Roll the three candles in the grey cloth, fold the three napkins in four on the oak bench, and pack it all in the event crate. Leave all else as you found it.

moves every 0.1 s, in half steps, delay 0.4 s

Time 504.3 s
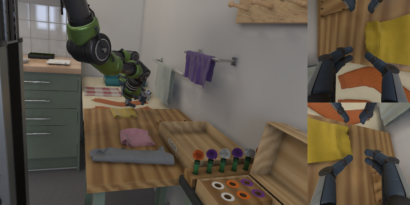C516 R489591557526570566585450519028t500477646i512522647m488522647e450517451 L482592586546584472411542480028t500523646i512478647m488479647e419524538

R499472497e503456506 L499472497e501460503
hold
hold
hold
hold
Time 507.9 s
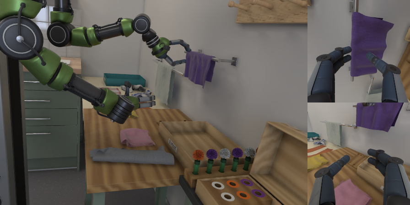C516 R500568491564502577576479438043t500469645i512529647m488529647e416512406 L539521523596518522482598496035t500527646i512475647m488475647e405513521

R499494472505512496500 L510496478
hold
hold
hold
hold
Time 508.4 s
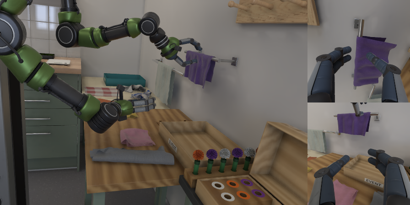C516 R501565474579490560558482421044t500469645i512530647m488530647e407510405 L547518509595514527487599497035t500527646i512474647m488474647e416512518

hold
L496498503
R497500501
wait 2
R497498501
hold
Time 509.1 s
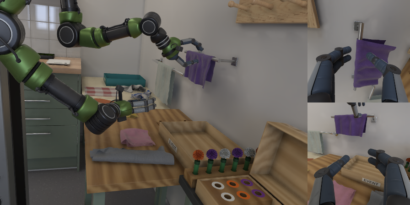C516 R501565473581488558556483419044t500469645i512530647m488530647e406509405 L548518508595514527487599497035t500527646i512474647m488474647e416512518

hold
L503500504
L511502506
L520504509
L528506511
L533508511
L536508510
L533506511
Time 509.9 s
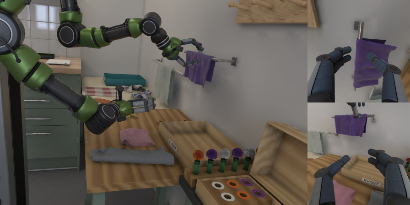C516 R501565473581488558556483419044t500469645i512530647m488530647e406509405 L549519508595514527487599497035t500527646i512474647m488474647e417512518

L530506512t500499500i500501500m500501500
L527502510498498499500
L523502508m500502499
L518502505t500498500i500502500
L513500505500500500500
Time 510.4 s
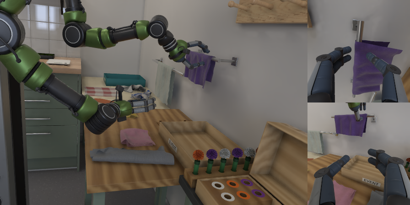C516 R501565473581488558556483419044t500469645i512530647m488530647e406509405 L556521510595514527487599497035t500527646i512474647m488474647e423511517

L508500502t500495499i500504499m500503500
L505500503t500499500i500501500m500501501
hold
Lm500499500
hold
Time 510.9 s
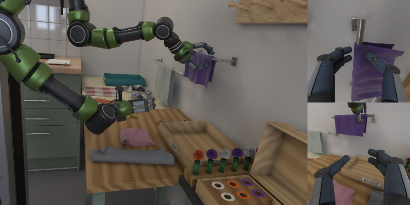C516 R501565473581488558556483419044t500469645i512530647m488530647e406509405 L561521512595514527487599496031t500525646i512476647m488476646e427510516

hold
hold
hold
hold
hold
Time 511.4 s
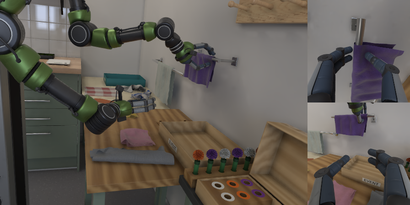C516 R501565473581488558556483419044t500469645i512530647m488530647e406509405 L562522512595514527487599496029t500523646i512477647m488477647e428510516

hold
Lt500499500i500501500m500501500
Lt500497499i500502499
L497496501t500494498i500505499m500504499
Lt500498500i500502500m500501500
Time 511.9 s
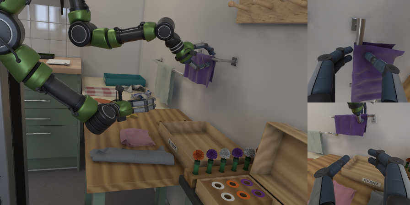C516 R501565473581488558556483419044t500469645i512530647m488530647e406509405 L562521512595514527487599496029t500524646i512477647m488477647e428510516

Lt500497499i500503499m500503499
Lt500500501i500501500m500501500
Lt500497499i500503499m500504499
Lt500501500i500499500m500499500
Lt500497499i500502500m500502500
Lt500501501i500500501m500501501
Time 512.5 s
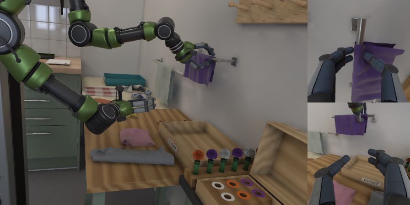C516 R501565473581488558556483419044t500469645i512530647m488530647e406509405 L562521512595514527487599496023t500520645i512480646m488479646e428510516

Lt500499500i500501500m500501500
Lt500496499i500503499m500503499
Lt500492497i500506498m500505498
Lt500494498i500505499
Lt500495498m500504499
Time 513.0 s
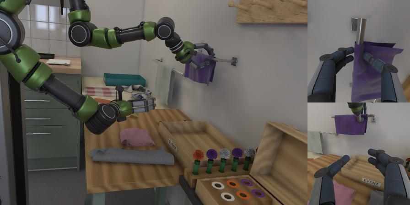C516 R501565473581488558556483419044t500469645i512530647m488530647e406509405 L562521512595514527487599496019t500518645i512482646m488481646e428510516

hold
hold
Lt500494498i500505498
L496498498
hold
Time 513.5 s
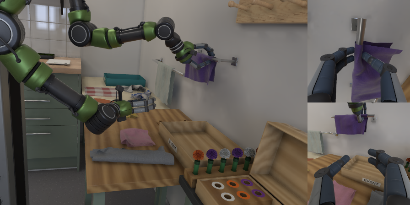C516 R501565473581488558556483419044t500469645i512530647m488530647e406509405 L562521512595514527487599496016t500516644i512483646m488483645e428510516

L494498499
L494496499
L492496498
Lm500504499
L494498499i500505499
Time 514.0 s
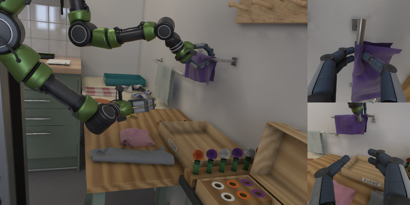C516 R501565473581488558556483419044t500469645i512530647m488530647e406509405 L562521512595514527487599496015t500516644i512483646m488483645e428510516

hold
L496498500
Li500504499m500503499
L496498500
L496498500t500496499
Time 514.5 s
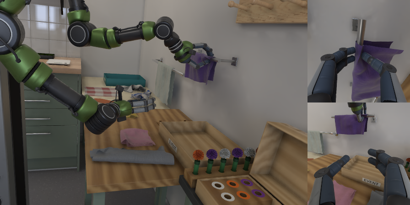C516 R501565473581488558556483419044t500469645i512530647m488530647e406509405 L561521512595514527487599496012t500514643i512485645m488485645e427510516

L493498501
hold
L496498500t500497499i500503499
L496498500t500497500m500502500
L494498499
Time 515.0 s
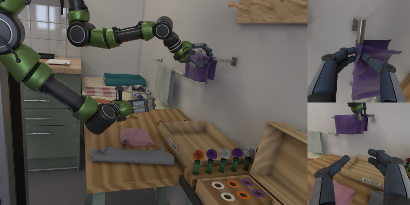C516 R501565473581488558556483419044t500469645i512530647m488530647e406509405 L560521512595514527487599496009t500513643i512486645m488486645e427510516

Li500503500m500502500
L494498499t500497499i500503500m500502500
Li500503500m500502500
L494498499t500497499i500503499m500503499
Li500503499
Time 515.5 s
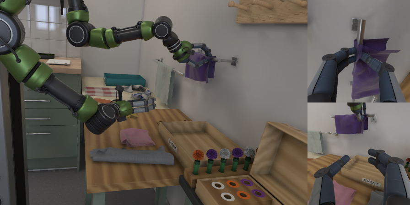C516 R501565473581488558556483419044t500469645i512530647m488530647e406509405 L560521511595514527487599496005t500510643i512488645m488488645e426511516

L494498499m500502500
Lt500498500
L494498499
Li500503500m500502500
Lt500498499
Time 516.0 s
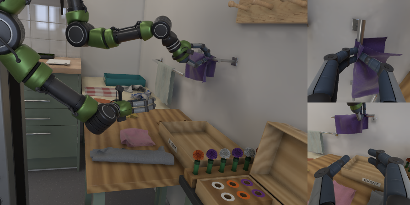C516 R501565473581488558556483419044t500469645i512530647m488530647e406509405 L559521511595514527487599496000t500508642i512491645m488491644e425511516

Lt500497499m500503499
Li500503499
hold
Li500504499
hold
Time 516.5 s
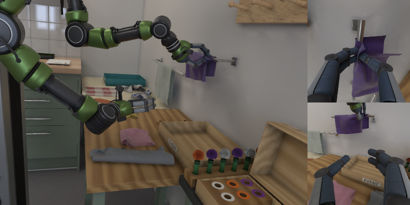C516 R501565473581488558556483419044t500469645i512530647m488530647e406509405 L558520511595514527487599496000t500507643i512491645m488491645e425511516

Lm500503499
Lt500496499
hold
hold
L496496500t500491496i500508496m500507497
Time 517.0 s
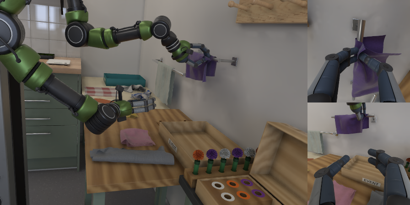C516 R501565473581488558556483419044t500469645i512530647m488530647e406509405 L558521511595514527487599496000t500507643i512492646m488491645e425511516

L496492500t500488494i500511495m500510496
L496486500
L494480499501500498500
L491472500
L488468501502500496500
L486464501
L484460500502502496500
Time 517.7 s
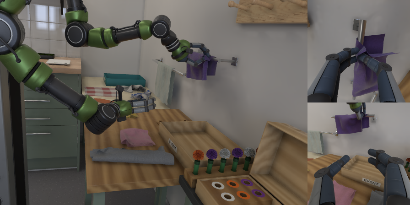C516 R501565473581488558556483419044t500469645i512530647m488530647e406509405 L558520511595514527487599496000t500505643i512493645m488493645e425511516

L482458499502502496500
L479456500501502494500
L477450501501500494500
L473446504501500494500
L470442505502502492500
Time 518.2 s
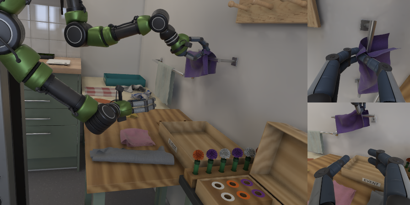C516 R501565473581488558556483419044t500469645i512530647m488530647e406509405 L556513511596512527489599497000t500505643i512493645m488493645e424511517

L468442505502502492500
L462448507501502494500
L461456509501504494500
L460470510
L459482512501504498500
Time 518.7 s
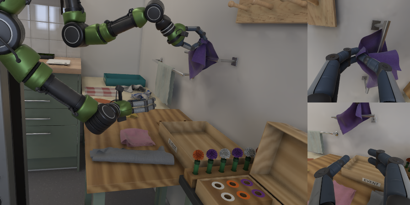C516 R501565473581488558556483419044t500469645i512530647m488530647e406509405 L551502511596507526493600498000t500505643i512493645m488493645e421512517

L453490516500506500500
L448496520500510500500
L445500527499512502500
L442500532498512504500
L440500536499514506500
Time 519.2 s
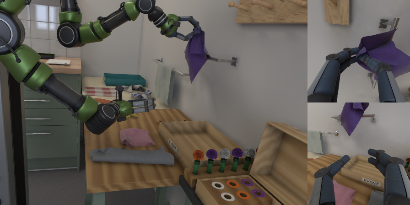C516 R501565473581488558556483419044t500469645i512530647m488530647e406509405 L543494513597504524496600499000t500505643i512493645m488493645e415512519

L442500537499514506500
L444502536499512506500
L449504536497510505500
L452508535496510507500
L456512535496510507500
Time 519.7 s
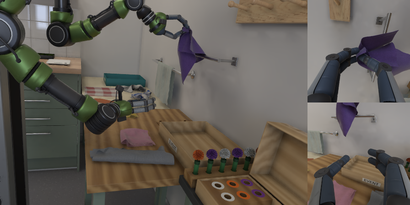C516 R501565473581488558556483419044t500469645i512530647m488530647e406509405 L532493519599506515494600499000t500505643i512493645m488493645e403513522

L459520535495508509500
L460528536495506509500
L460536536494506511500
L462542536494506511500
L465546536494506511500
